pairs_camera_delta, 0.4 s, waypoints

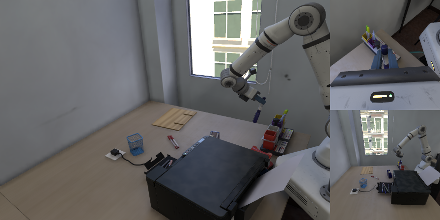R 468 -44 1177, 81 45 37, 22 35 -91, 15. Base. Camera 785, -9 -90 -43

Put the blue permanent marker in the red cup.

position x=+70 y=+37 z=+0 rotation rx=+4.9 ry=+5.9 rz=-4.2 grip=-5 | base forward=+0 left=+0 turn_left=+0.0
